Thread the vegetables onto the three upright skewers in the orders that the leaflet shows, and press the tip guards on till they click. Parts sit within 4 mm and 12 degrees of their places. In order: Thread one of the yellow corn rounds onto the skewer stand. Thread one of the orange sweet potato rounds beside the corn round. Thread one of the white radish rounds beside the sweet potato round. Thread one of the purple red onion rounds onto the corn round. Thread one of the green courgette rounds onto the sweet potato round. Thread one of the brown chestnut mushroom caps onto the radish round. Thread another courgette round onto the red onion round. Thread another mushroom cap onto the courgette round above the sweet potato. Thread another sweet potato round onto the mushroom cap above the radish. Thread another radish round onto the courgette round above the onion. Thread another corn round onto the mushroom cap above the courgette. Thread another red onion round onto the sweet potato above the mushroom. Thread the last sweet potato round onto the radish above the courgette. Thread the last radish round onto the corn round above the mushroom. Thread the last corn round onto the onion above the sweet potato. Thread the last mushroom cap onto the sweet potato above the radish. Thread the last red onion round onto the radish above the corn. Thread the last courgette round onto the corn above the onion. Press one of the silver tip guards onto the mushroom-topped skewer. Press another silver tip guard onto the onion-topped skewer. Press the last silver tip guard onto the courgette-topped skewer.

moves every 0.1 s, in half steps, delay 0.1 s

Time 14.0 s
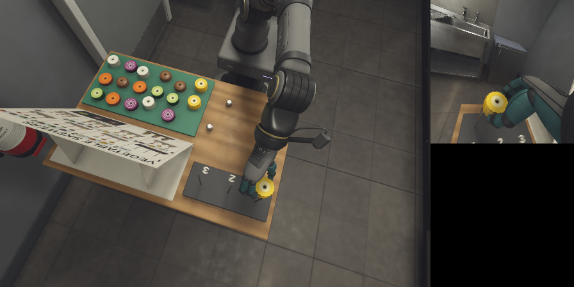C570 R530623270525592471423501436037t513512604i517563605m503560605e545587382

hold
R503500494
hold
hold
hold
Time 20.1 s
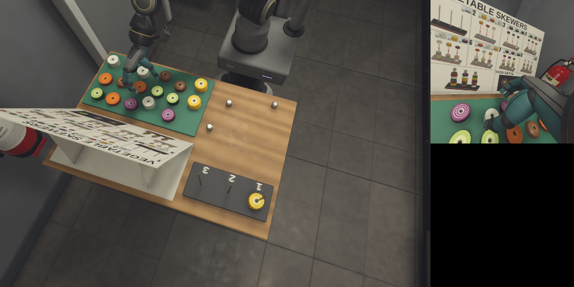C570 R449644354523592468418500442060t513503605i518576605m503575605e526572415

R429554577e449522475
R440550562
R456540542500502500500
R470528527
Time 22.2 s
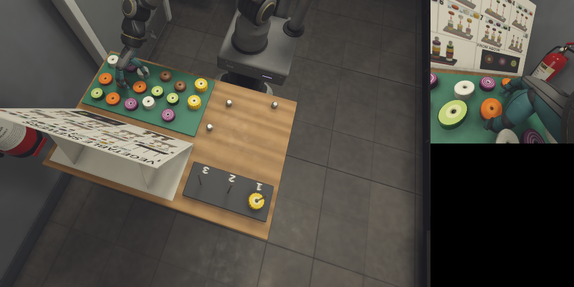C570 R437662367522592468418500443059t513503605i518575605m503575605e512578409

R502520498t500504500i500495500m500495500
R500510500t500504500i500495500m500495500
Rt500504500i500495500m500495500
Rt500504500i500495500m500495500
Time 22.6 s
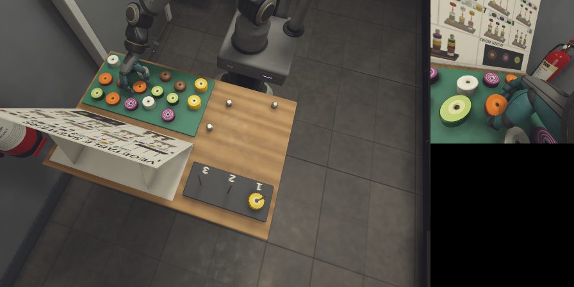C570 R437666366522592468417500443048t513508605i518569605m503569605e511579408

Rt500499500i500495500m500495500
Rt500502500i500499500m500499500
Rt500508499i500497499m500499499
Rt501514498i500494499m500498499
Rt501515498i500492499m500497499
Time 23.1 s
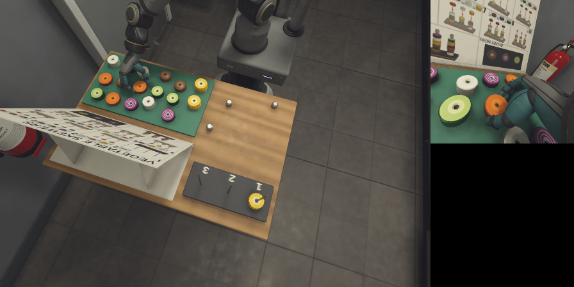C570 R437666366522592468417500443045t513509605i518566606m504566605e510579408

R500496498i500490499m500494500
R500478498t501514499
R504452496m500494499
R513418487t501514498
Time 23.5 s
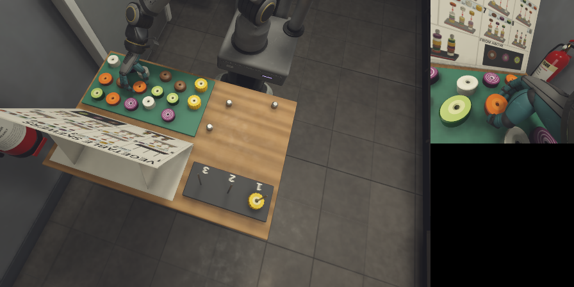C570 R437666366522592468417500444041t513512604i518565605m504565605e511579408

R526396475t501510499i499493499m500497499
R542392456
R559402440
R573420427t501512498
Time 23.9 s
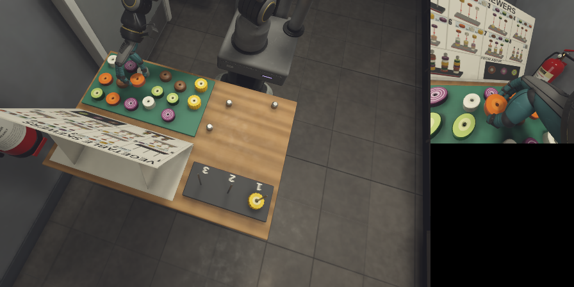C570 R440651363522592468417500444041t513511605i518565605m503565605e520574412

R583434420t501513498i500492499m500496499
R588448413t501515498i500491499m500495499
R590454409
R591462407
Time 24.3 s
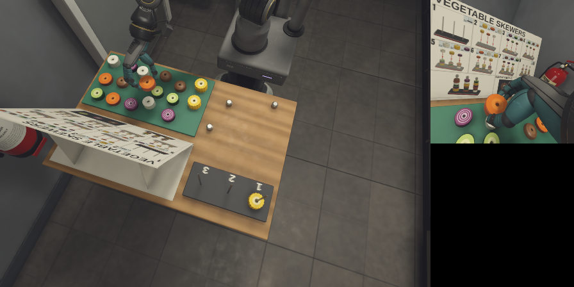C570 R455636348522592468417500444041t513512604i518565605m503565605e530571418

R591466407i499490498
R591470405
R589472403
R587476401
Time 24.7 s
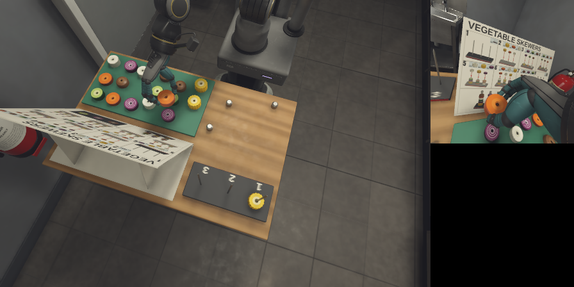C570 R470630333522592468417500444041t513512605i518565605m503565605e533570420

R587478399
R585482397
R582484394
R580486392
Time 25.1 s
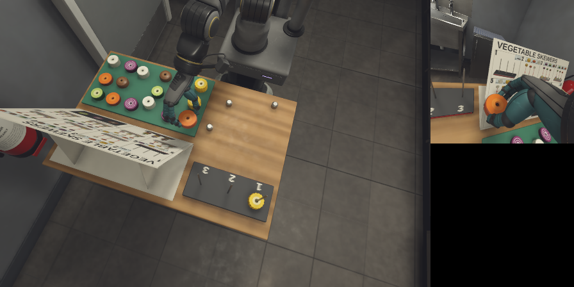C570 R488625313522592468418500443041t513512605i518565605m503565605e534571413

R578490390
R576494390
R570496389
R562500398
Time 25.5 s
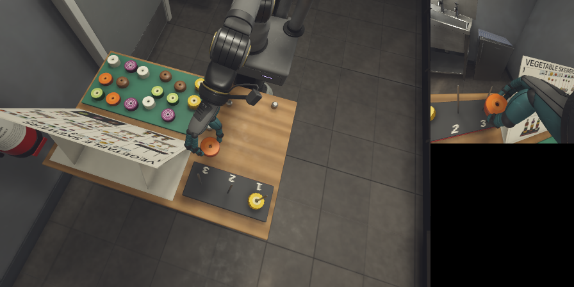C570 R502623293522592468417500444041t513512605i518565605m503565605e535575400

R552502411
R536502434
R522502456
R508500477
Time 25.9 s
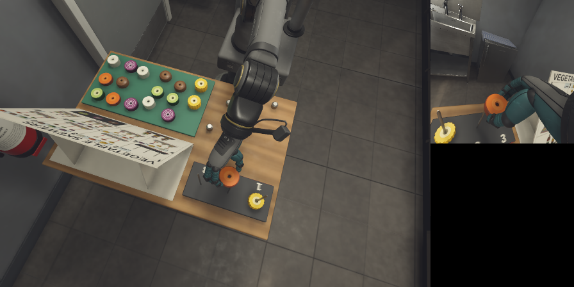C570 R512624276522592468417500444041t513512605i518565605m503565605e537584385

R501500492t500512498i500492499m501496499
Rt500510499i500493499m501497500
hold
hold
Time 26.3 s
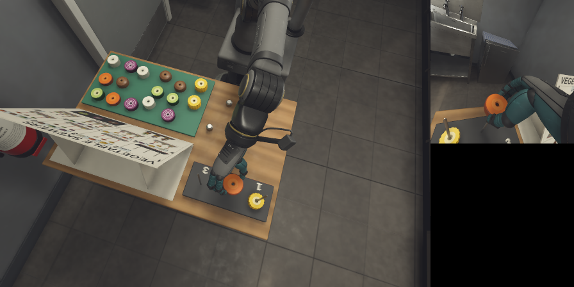C570 R513624273522592468417500444041t513511604i518565605m503565605e537587383

Ri499494499m500497499
hold
R498498502
hold
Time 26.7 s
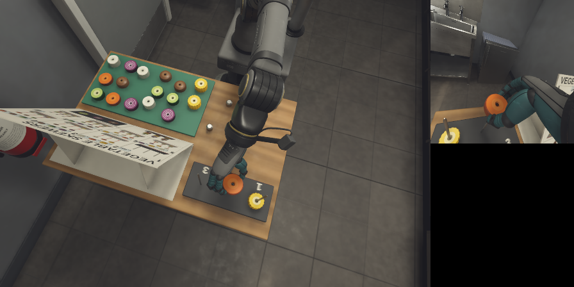C570 R513624274522592468417500444041t513511605i518565605m504565605e537587383

Rt501513498i500492499m500496499
Rt501514498i500491499
Rt501515498m500495499
Rt501514498
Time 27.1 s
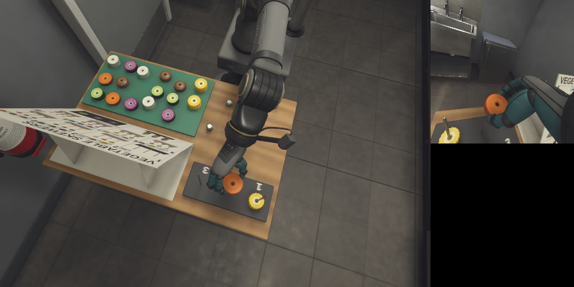C570 R513624274522592468417500444041t513512604i518565605m503565605e537586383

R498502502t501510499i499493499m501497499
R498508502
R498516502
R498522500
R498526500t501512499i500492499m500496500
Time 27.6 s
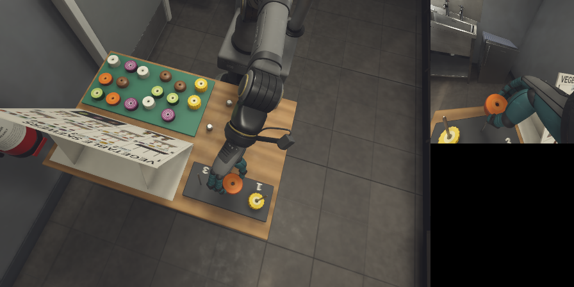C570 R513625274522592468417500444041t513511604i518565605m504565605e537586383

R500530500t501514498i500491498
R500536502m500495499
R500552500t501512499i499492499m500496499
R498570500t501510499i499494499m500497499
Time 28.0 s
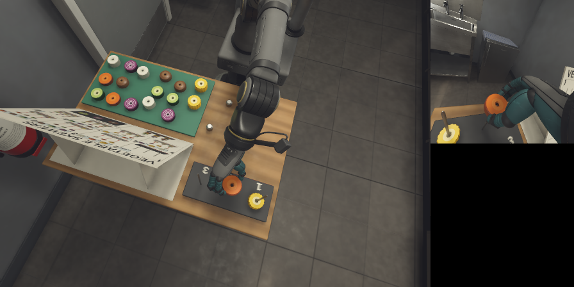C570 R513631274522592468417500444041t513512604i518565605m504565605e538586383

R498586500
R498592500i500493499
R498594500t501512498i500492499m500496499
R498592500t501514498i500491499
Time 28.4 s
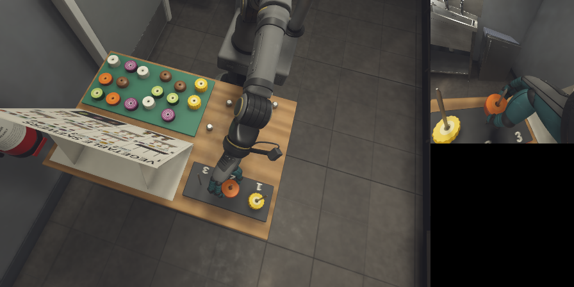C570 R513645274522592468418500443041t513511605i518565605m503565605e539588381

R498580502t501515498
R498566502
R498546500
R500534500t501511499i499493499
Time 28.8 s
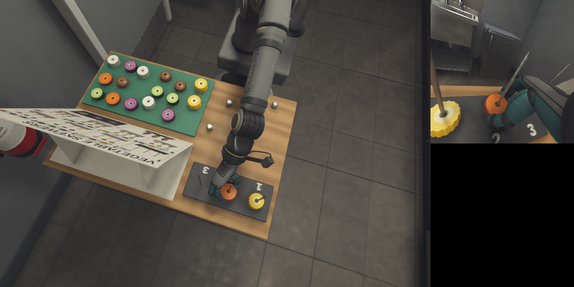C570 R513660274522592468418500443041t513512604i518565605m503565605e540591378

R500518500t500504500i500498500m500499500
R498510500t500499500i500501500m500501500
R498502500t500499500i500501500m500502500
Rt500499500i500502500m500502500
